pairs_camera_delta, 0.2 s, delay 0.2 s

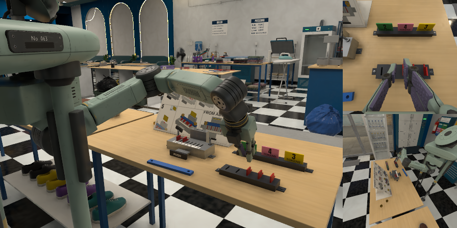R 231 118 792, 36 69 63, 78 14 -61, 16. Base. Camera 415, -3 -97 -26

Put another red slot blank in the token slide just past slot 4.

position x=+8 y=+24 z=-2 rotation rx=-0.2 ry=+0.3 rz=-0.2 | base forward=+0 left=+0 turn_left=+0.0
